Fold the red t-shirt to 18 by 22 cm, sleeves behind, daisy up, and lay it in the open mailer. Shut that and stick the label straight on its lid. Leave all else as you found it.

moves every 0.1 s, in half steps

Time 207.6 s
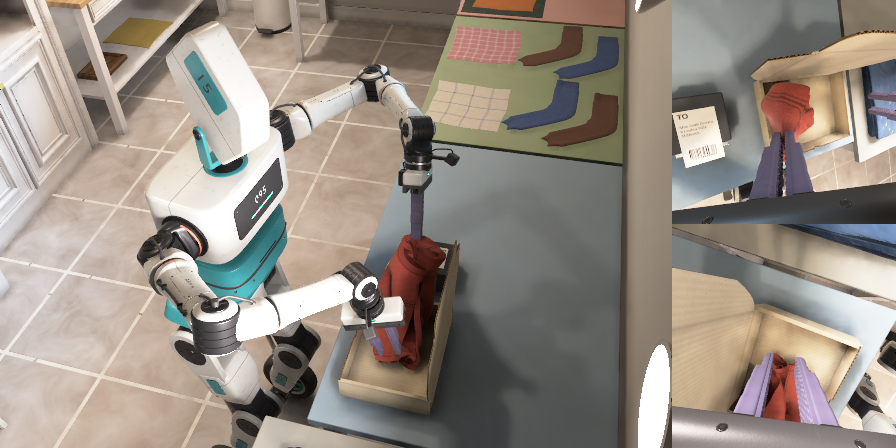C544 R511822476523597507403522513029e433738432 L530802544495589456472456415005e510753645

R523536521504512496500
R521534517502512498500
R517530515502510498500
R515528515502508498500
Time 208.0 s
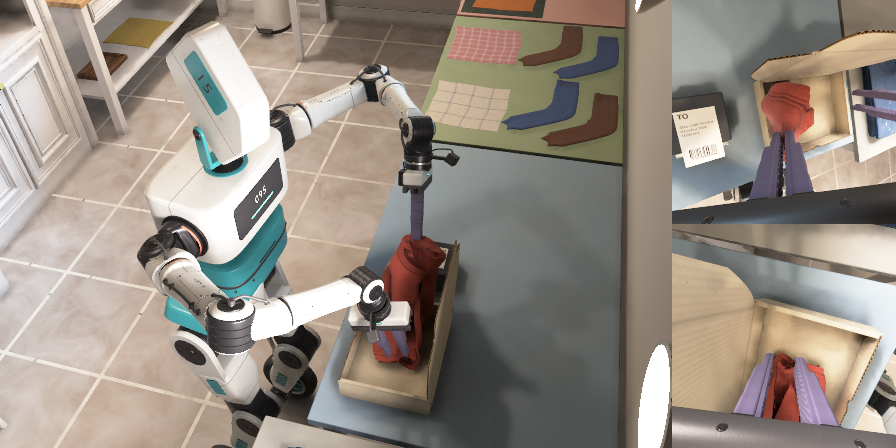C544 R515829480525597507405523521029e438741435 L530802544495589456472456415005e510753645

R513524513502508498500
R509524513502508498500
R509522511502506498500
R509518509502506498500
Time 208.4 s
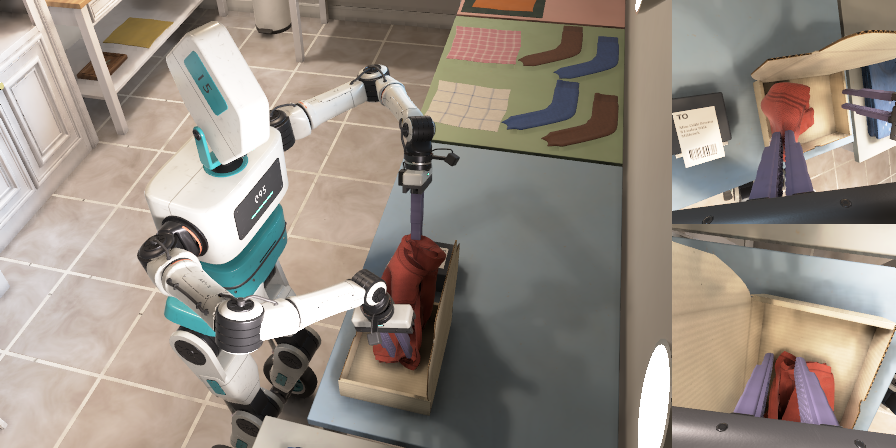C544 R517834482526596507407524527029e442744437 L530802544495589456472456415005e510753645

R507516510502506498500
R506516508500504498500
R504510506500502500500
hold
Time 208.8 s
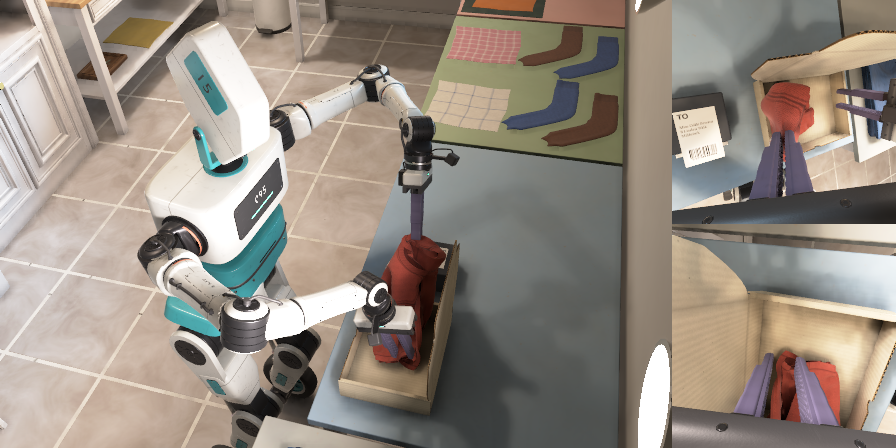C544 R518837484527596506407524529029e444745438 L530802544495589456472456415005e510753645

hold
hold
R502504502
R506510504502500500500
R508516505
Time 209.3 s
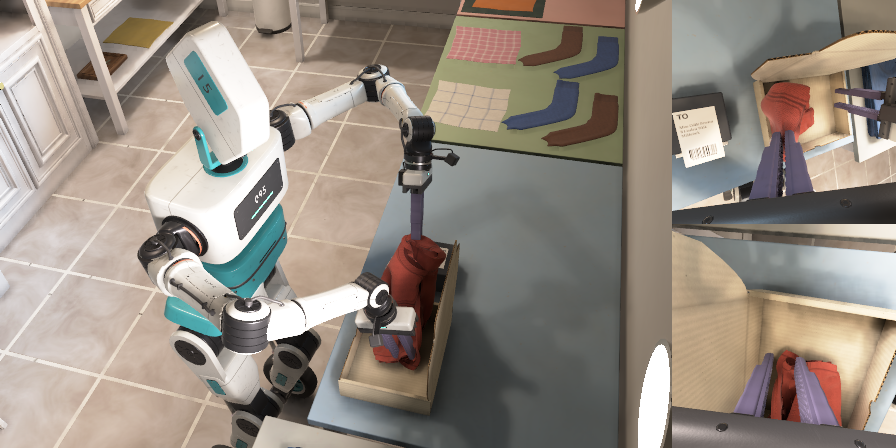C544 R519838484527596507407524530029e444746439 L530802544495589456472456415005e510753645

R508518505502500498500
R510522507502500498500
R513526509504500498497
R515532509
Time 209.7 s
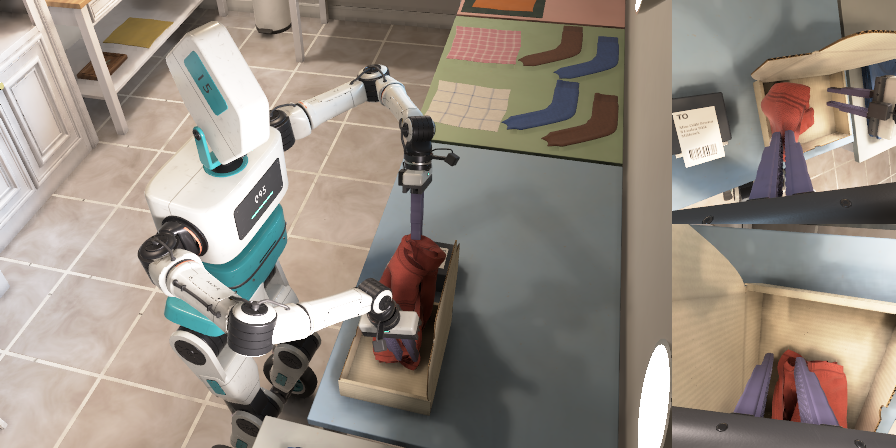C544 R522844486528596509408524530029e446750440 L530802544495589456472456415005e510753645

R515534509504500498496
R513538511506498498500
R511538509506498498500
R508536507
